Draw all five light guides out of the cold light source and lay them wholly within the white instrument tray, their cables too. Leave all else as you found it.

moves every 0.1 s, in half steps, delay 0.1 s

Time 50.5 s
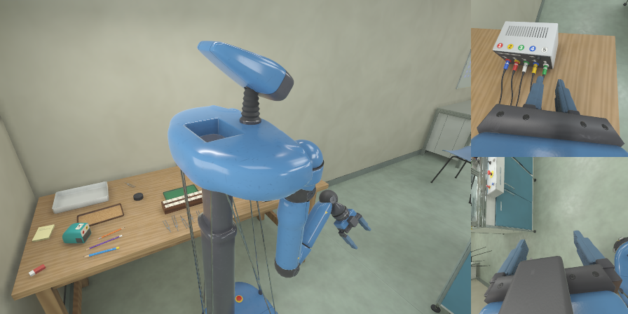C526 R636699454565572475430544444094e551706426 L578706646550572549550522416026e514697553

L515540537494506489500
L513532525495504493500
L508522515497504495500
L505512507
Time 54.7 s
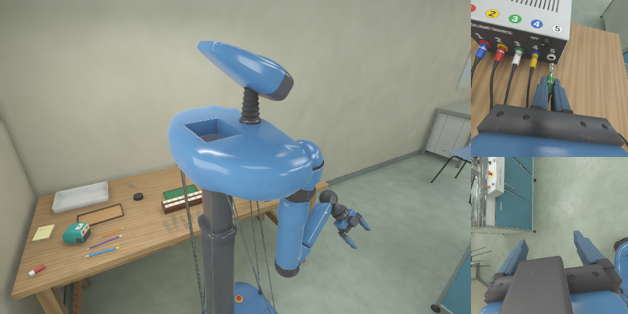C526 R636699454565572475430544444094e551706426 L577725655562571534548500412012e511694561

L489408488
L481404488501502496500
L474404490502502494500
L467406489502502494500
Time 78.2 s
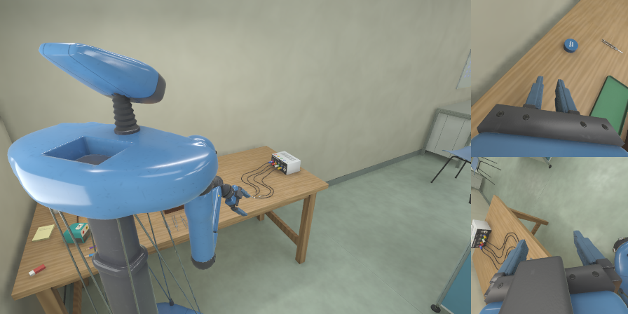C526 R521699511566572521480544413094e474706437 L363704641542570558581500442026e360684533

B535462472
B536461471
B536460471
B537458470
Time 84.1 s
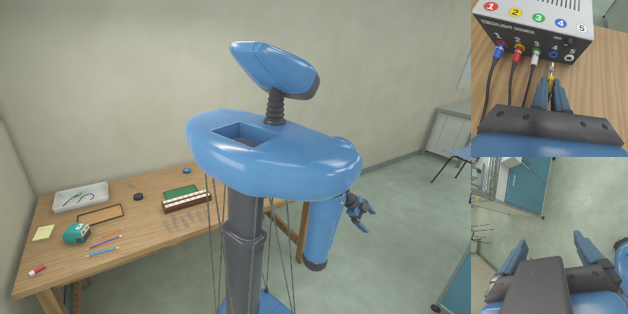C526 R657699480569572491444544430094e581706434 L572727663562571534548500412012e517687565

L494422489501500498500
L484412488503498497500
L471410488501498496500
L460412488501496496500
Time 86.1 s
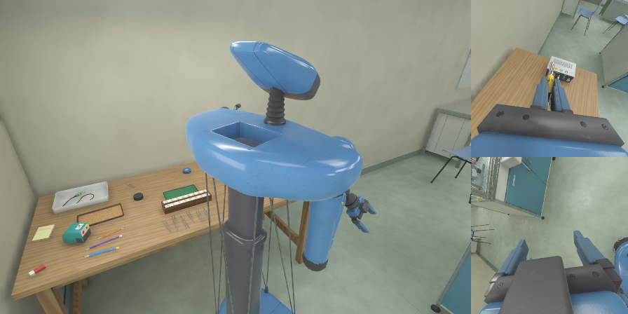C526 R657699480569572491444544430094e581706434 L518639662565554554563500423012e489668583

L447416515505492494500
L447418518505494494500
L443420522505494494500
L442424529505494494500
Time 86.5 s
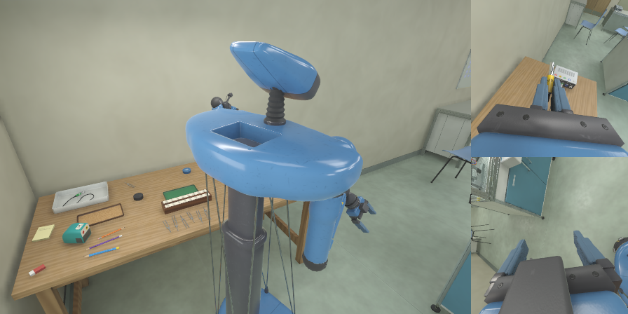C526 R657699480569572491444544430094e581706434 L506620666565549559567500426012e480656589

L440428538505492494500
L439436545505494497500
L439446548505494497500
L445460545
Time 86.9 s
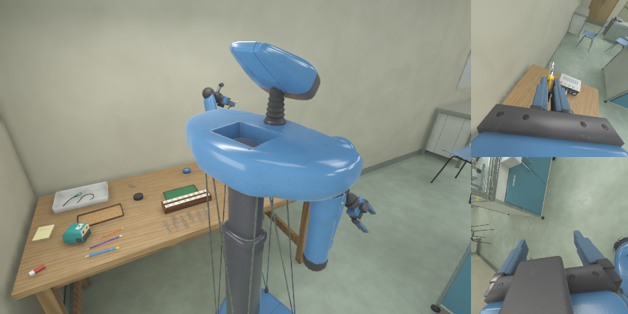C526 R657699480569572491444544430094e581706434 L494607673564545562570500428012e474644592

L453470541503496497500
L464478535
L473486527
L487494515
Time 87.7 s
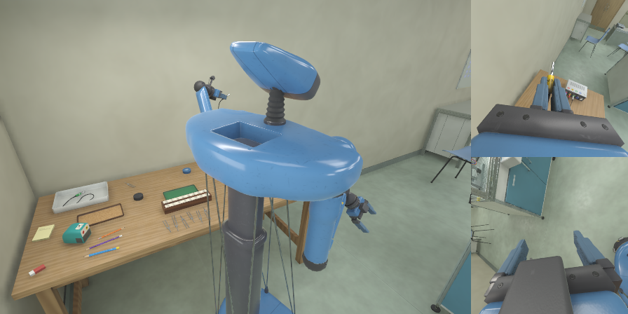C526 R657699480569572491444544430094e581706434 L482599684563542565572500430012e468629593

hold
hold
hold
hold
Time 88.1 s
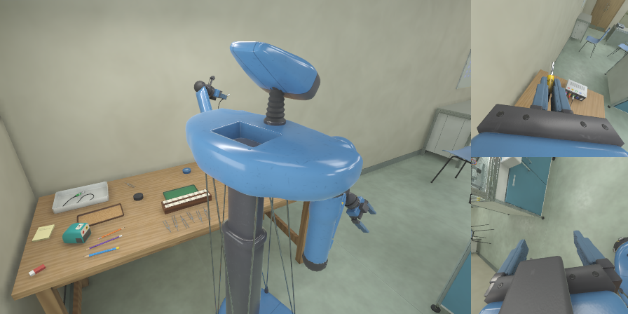C526 R657699480569572491444544430094e581706434 L482599684563542565572500430012e468629593

hold
hold
hold
hold
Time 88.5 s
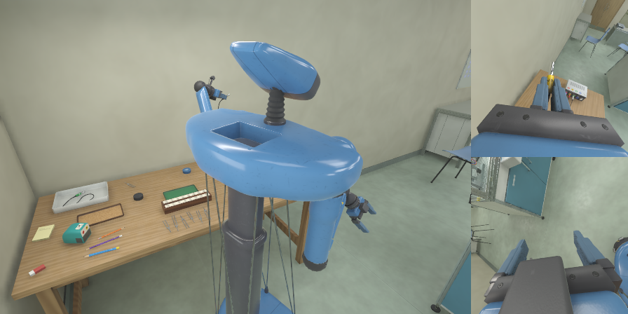C526 R657699480569572491444544430094e581706434 L482599684563542565572500430012e468629593

hold
hold
hold
hold
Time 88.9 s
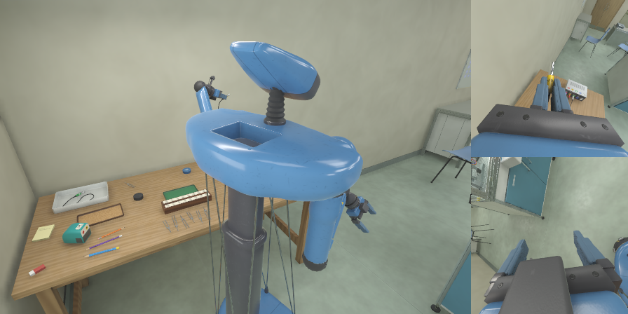C526 R657699480569572491444544430094e581706434 L482599684563542565572500430012e468629593

hold
hold
hold
hold
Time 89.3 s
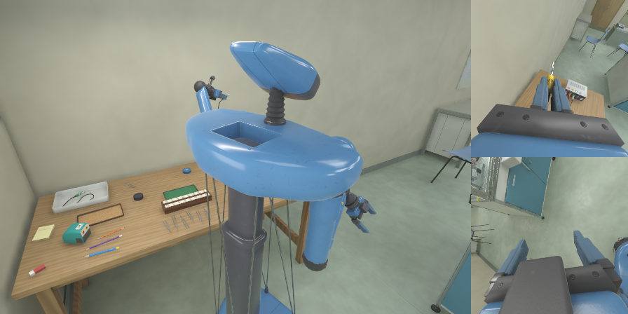C526 R657699480569572491444544430094e581706434 L482599684563542565572500430012e468629593

hold
hold
hold
hold
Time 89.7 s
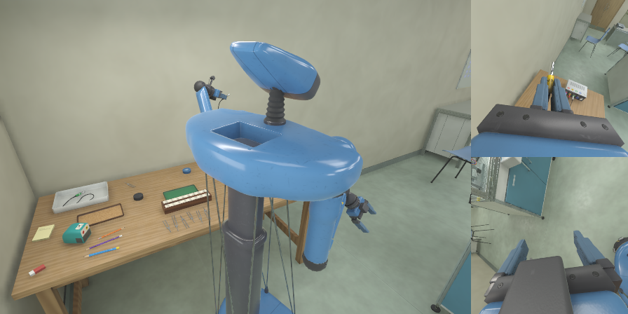C526 R657699480569572491444544430094e581706434 L482599684563542565572500430012e468629593

hold
hold
hold
hold
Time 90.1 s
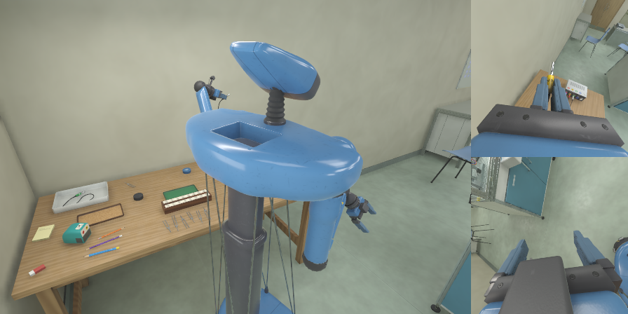C526 R657699480569572491444544430094e581706434 L482599684563542565572500430012e468629593

hold
hold
hold
hold
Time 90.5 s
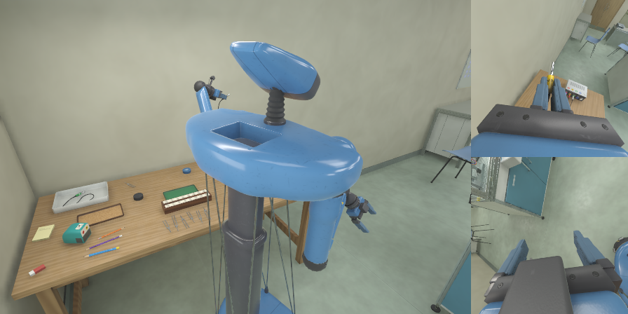C526 R657699480569572491444544430094e581706434 L482599684563542565572500430012e468629593

hold
hold
hold
hold
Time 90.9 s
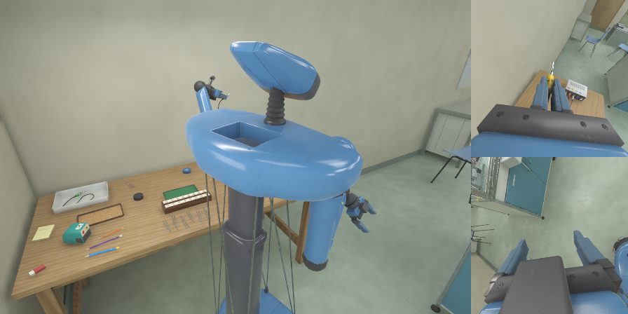C526 R657699480569572491444544430094e581706434 L482599684563542565572500430012e468629593

hold
hold
B498501501
B496504502
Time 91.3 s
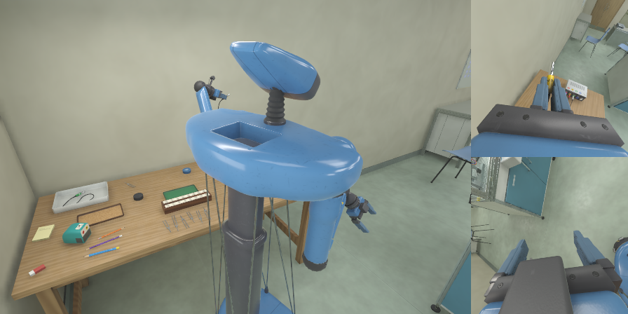C526 R657699480569572491444544430094e580706434 L482599684563542565572500430012e468629593

B494506503
B491508504
B488510506
B485513507
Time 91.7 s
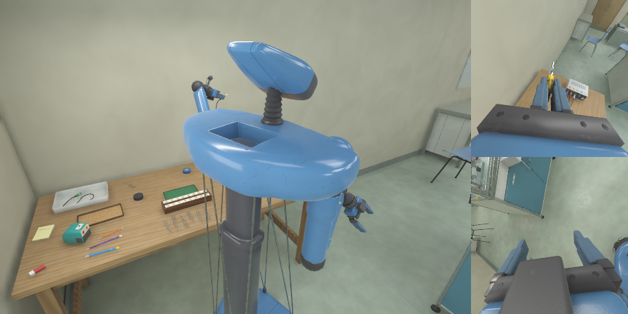C526 R654699481569572492445544429094e577706434 L477599684562543566572500431012e464629592

B483515508
B481517509
B479519511
B477521512
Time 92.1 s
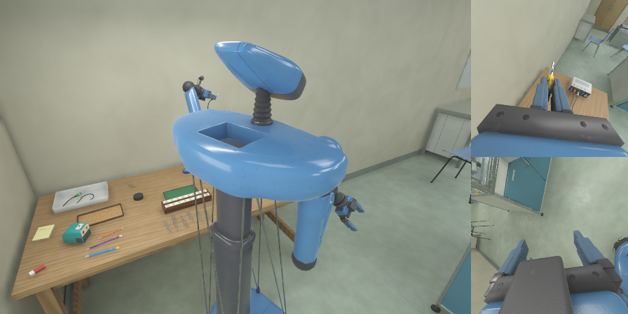C526 R642699483569572494447544428094e565706435 L459599681561542567574500433012e446629589

B475522513
B473524513
B471526514
B469527515
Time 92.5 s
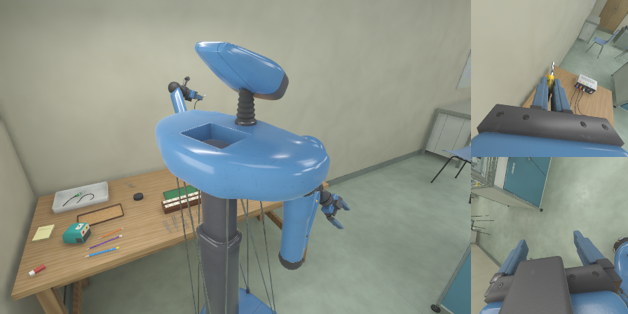C526 R625699487569572496450544426094e550706435 L435599678558542570577500436012e425629585

B468528516
B467529517
B465530517
B464531517
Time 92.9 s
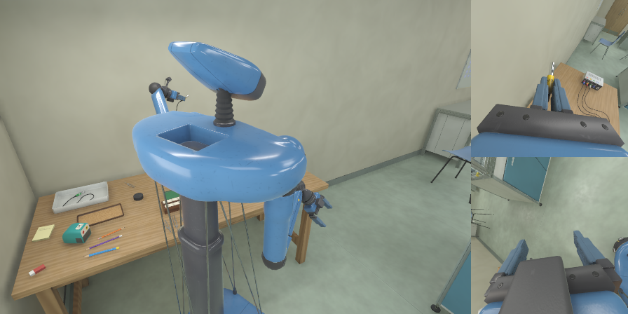C526 R605699491570572500454544423094e532706435 L404599671554542573580500440012e399629578

B464532518
B463532519
B462533518
B462533518
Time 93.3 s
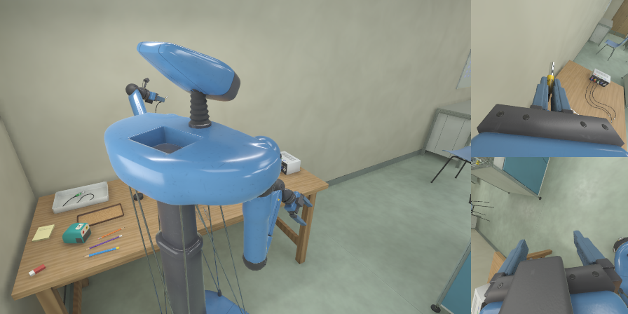C526 R581699493569572504458544421094e512706433 L371599662550542575583500445012e371629569

B463533519
B463532519
B463533518
B463532518
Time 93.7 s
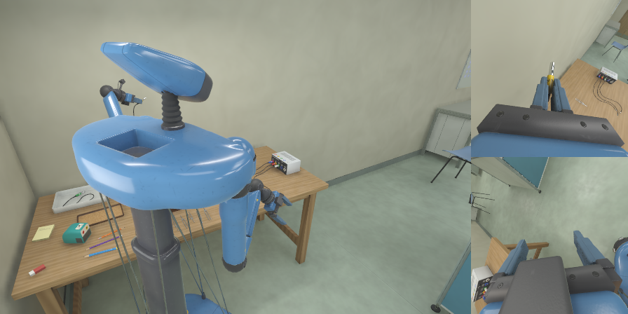C526 R560699494569572507462544419094e496706432 L342599653546542578586500449012e350629561

B464531518
B465530517
B466530516
B467529516
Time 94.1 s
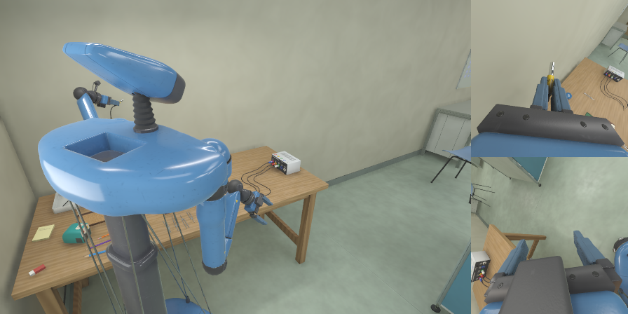C526 R537698494569572511467544417094e477706428 L310599641542542580589500454012e324629550

B469528516
B471526515
B472525514
B473523513
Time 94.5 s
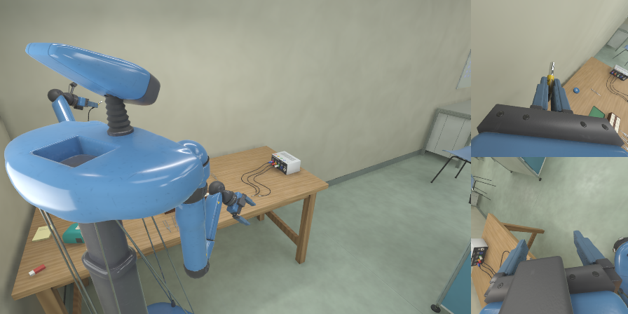C526 R514698493568572515471544415094e456706424 L280599627538542582591500458012e296629536

B475521512
B478519511
B480518510
B483516509
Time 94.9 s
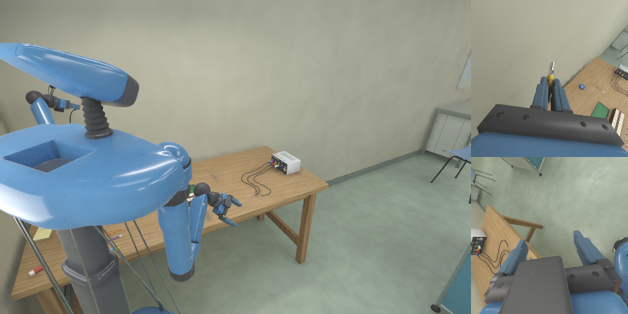C526 R499698492568572517474545414094e444706420 L260599617535542584592500462012e280629527

B485514507
B487512506
B489509505
B492507504
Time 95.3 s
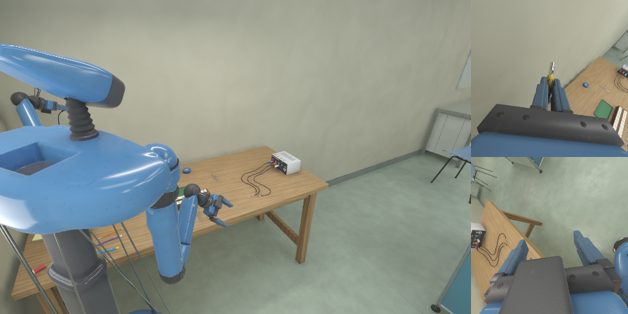C526 R490699491567572518476544414094e437706418 L248599611533542584593500464012e271629521

B495505503
hold
hold
hold
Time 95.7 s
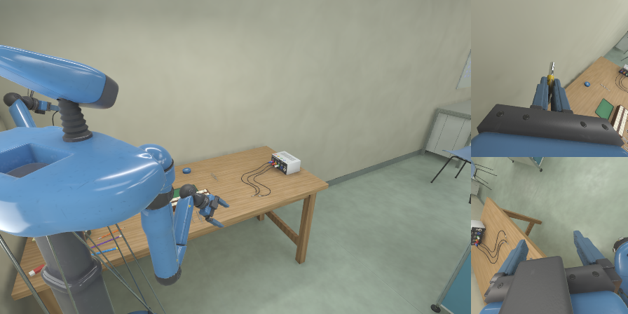C526 R487698490567572519477545414094e435706418 L245599609532542585593500464012e269629520

hold
hold
hold
hold
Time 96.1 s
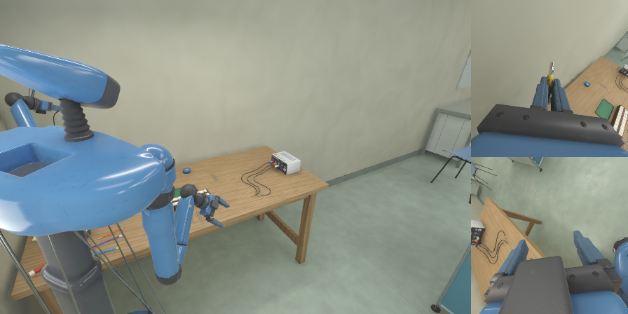C526 R487699490567572519477544413094e435706418 L245599609532542585593500464012e269629520

hold
hold
hold
hold
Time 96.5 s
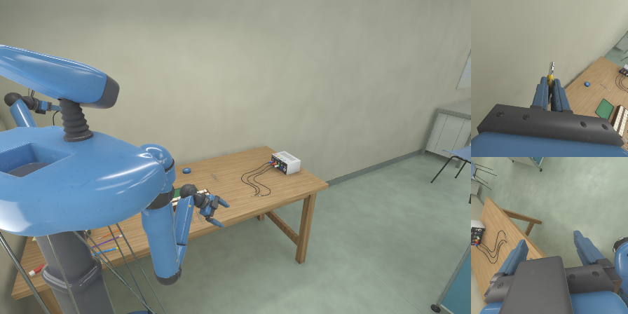C526 R487699490567572519477544413094e435706418 L245599609532542585593500464012e269629520

hold
hold
hold
hold
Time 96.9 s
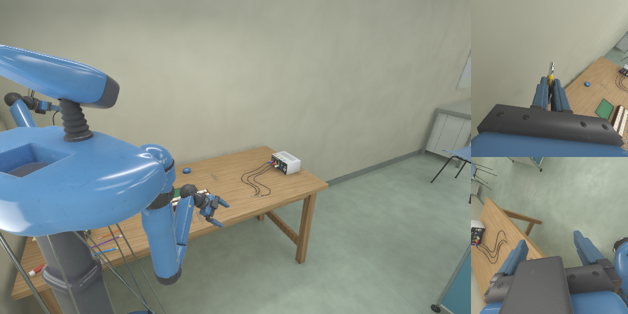C526 R487699490567572519477544413094e435706418 L245599609532542585593500464012e269629520

hold
hold
hold
hold
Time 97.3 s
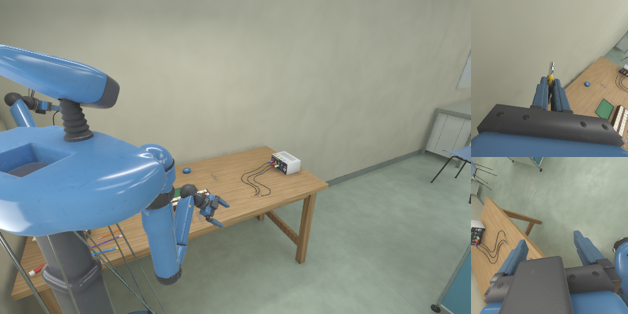C526 R487699490567572519477544413094e435706418 L245599609532542585593500464012e269629520

hold
hold
hold
hold
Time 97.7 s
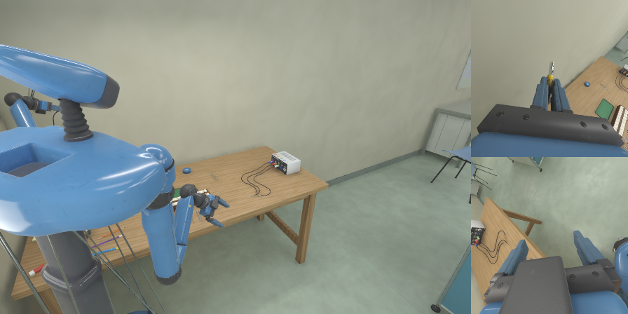C526 R487699490567572519477544413094e435706418 L245599609532542585593500464012e269629520

hold
hold
hold
hold
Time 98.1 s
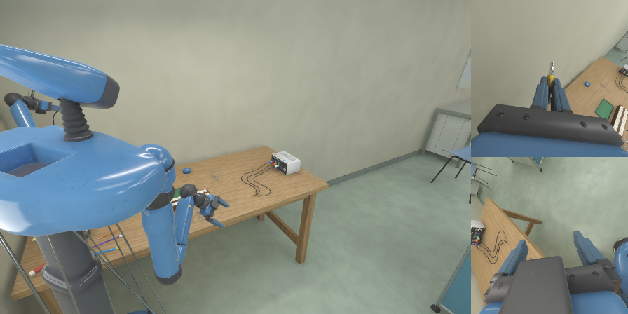C526 R487699490567572519477544413094e435706418 L245599609532542585593500464012e269629520

hold
hold
hold
hold
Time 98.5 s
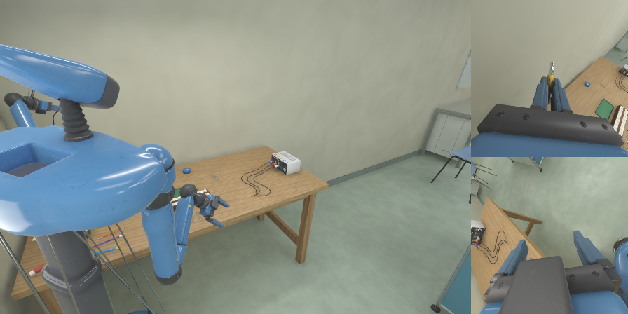C526 R487699490567572519477544413094e435706418 L245599609532542585593500464012e269629520

hold
hold
hold
hold
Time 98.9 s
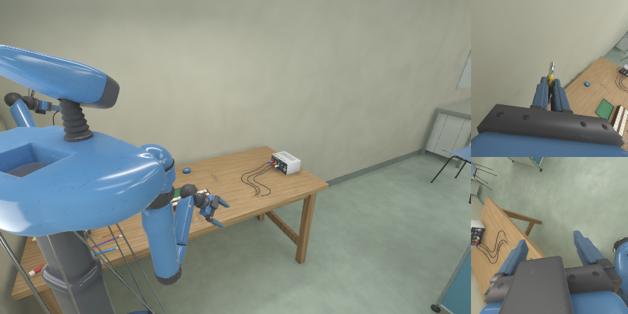C526 R487699490567572519477544413094e435706418 L245599609532542585593500464012e269629520

hold
hold
hold
hold
hold
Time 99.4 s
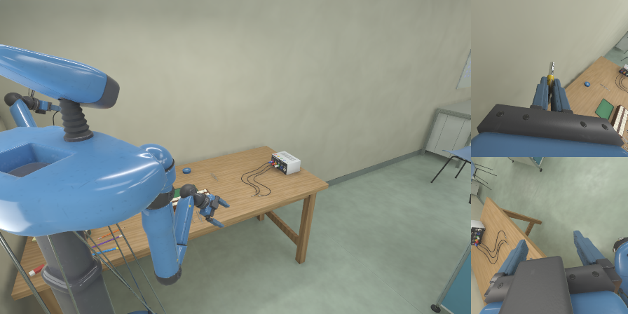C526 R487699490567572519477544413094e435706418 L245599609532542585593500464012e269629520

hold
hold
L493516499500498503500
L487538499502496507500
L485558502502496510500
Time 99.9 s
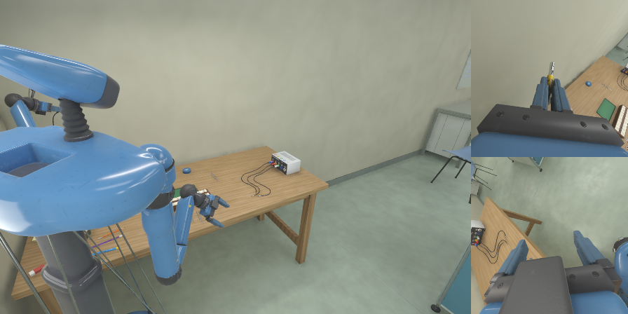C526 R487699490567572519477544413094e435706418 L244602609531543585594502465012e269630520

L486570507502494513500
L498580514502492515500
L513586522503492518500
L532586528501492517500
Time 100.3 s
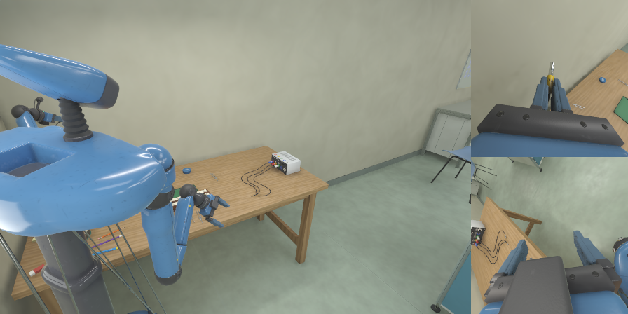C526 R487699490567572519477544413094e435706418 L243620612520544587595514471012e274647519

L545580531500492516500
L551578529498496514500
L550580522495498512500
L536588510493500508500
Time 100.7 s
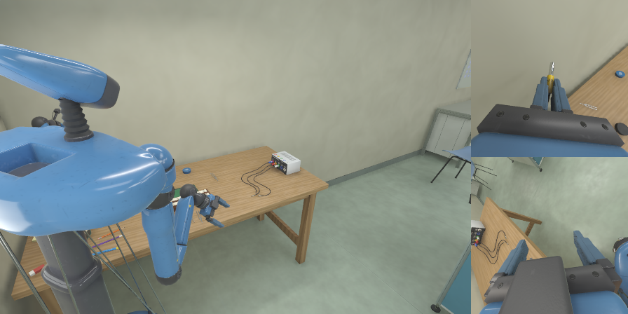C526 R487699490567572519477544413094e435706418 L252636618513547587594523474012e283659519

L524594500490504502500
L514598491487506499500
L506598484486506498500
L500598482484508497500
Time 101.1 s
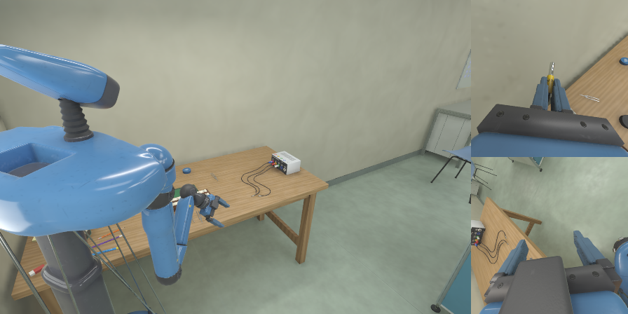C526 R487699490567572519477544413094e435706418 L257660617515555582592522469012e290671516

L499598483484508497500
L500598484486508495500
L503600487486506495500
L505598488487506497500
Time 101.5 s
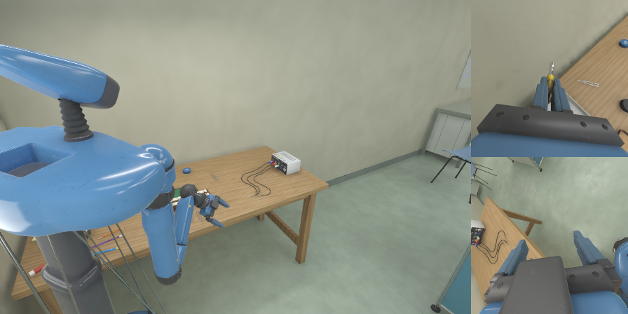C526 R487699490567572519477544413094e435706418 L257682613521563574591515461012e292675512

L508598488487508497500
L509596487490508496500
L513596485491508495500
L513596482491508495500
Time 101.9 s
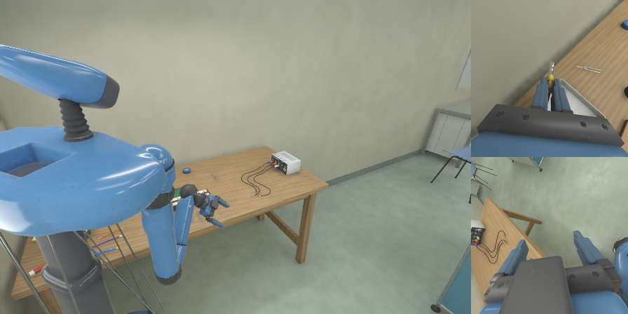C526 R487699490567572519477544413094e435706418 L259704611528568567589508455012e293677510

L510594480491508495500
L504590474494508495500
L497586470494506495500
L493576472495504496500
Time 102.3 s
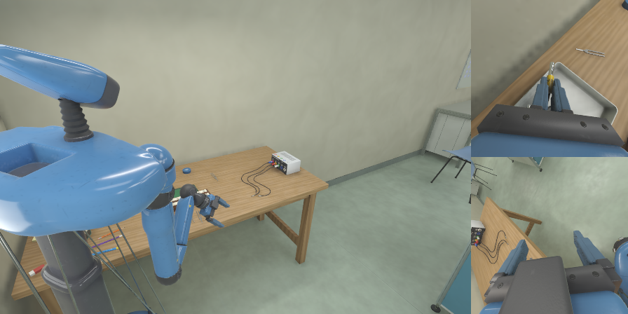C526 R487699490567572519477544413094e435706418 L261722606534570562586503450012e293678509

L494562479497504497500
L495546488
L497530495
L498516499
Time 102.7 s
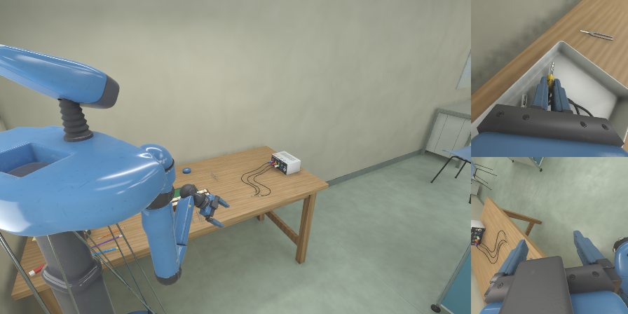C526 R487699490567572519477544413094e435706418 L259735602537571560585500448012e290676509

hold
hold
hold
L501498498500500500511
hold
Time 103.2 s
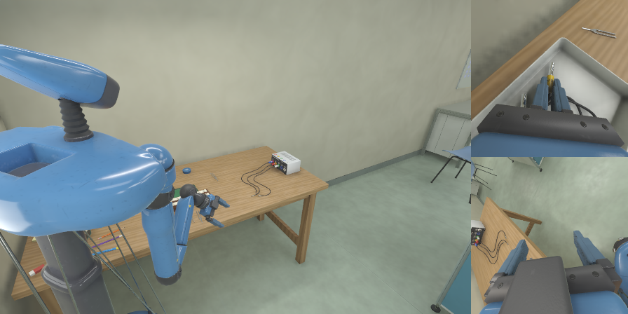C526 R487699490567572519477544413094e435706418 L259736602537571560585500448012e290676509

L500500500
hold
hold
hold
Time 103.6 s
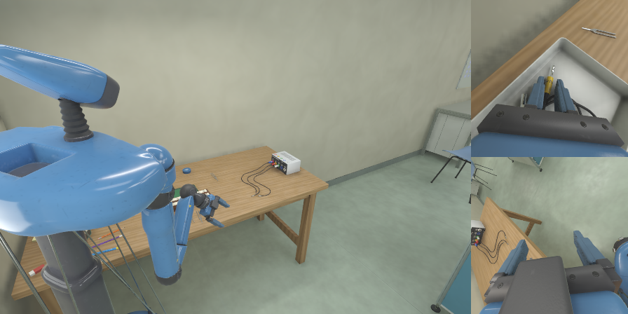C526 R487699490567572519477544413094e435706418 L259736602537571560585500448023e290676509

L500488497500500500503
L498470493
L501450493500498500500
L508432497500496500500
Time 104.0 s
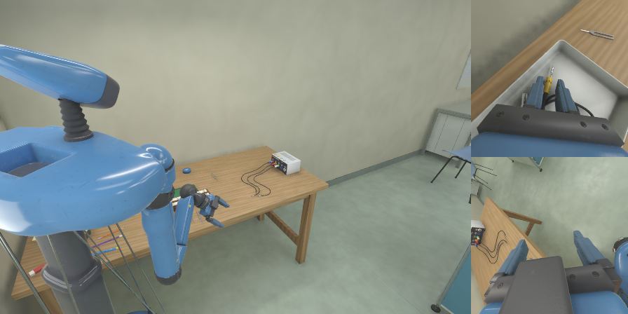C526 R487699490567572519477544413094e435706418 L259733602537571560585500448026e291677508

L523420507500494500500
L539416519498492499500
L556424528498488499500
L568434538500486500500
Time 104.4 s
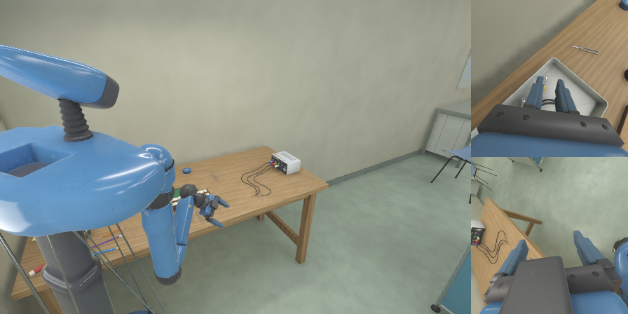C526 R487699490567572519477544414094e435706418 L265714604533571562588500453026e298683507

L569452542500486500500
L564468540500486500500
L553482533501488498500
L541492526501492498500
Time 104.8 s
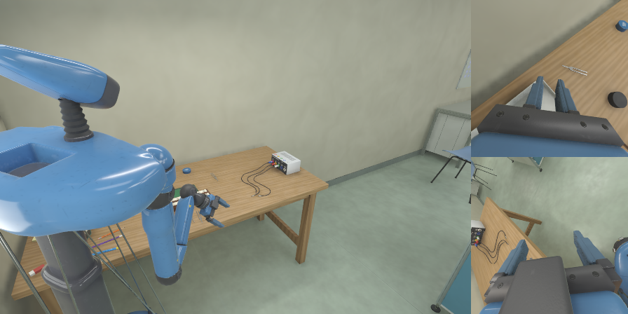C526 R487699490567572519477544413094e435706418 L278705612526571565593500462026e304685509

L526496515500494500500
L510498506
hold
hold
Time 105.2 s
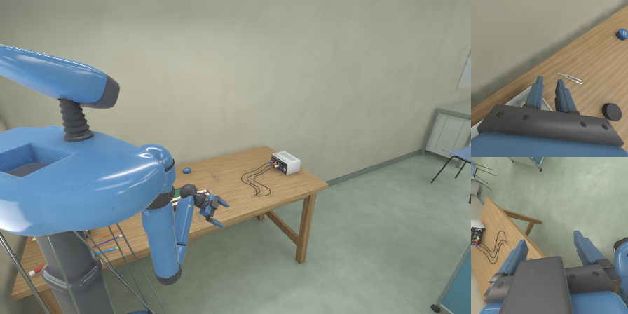C526 R487699490567572519477544413094e435706418 L284704616523571566594500467026e307685510

hold
hold
B503498498
B506496495
B509495492
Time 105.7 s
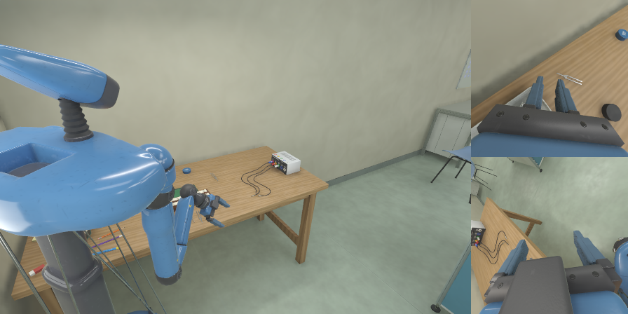C526 R489698490567572519476545414094e436706418 L286704617524571566594500466026e309685511

B512493490
B515491487
B518490485
B520488483
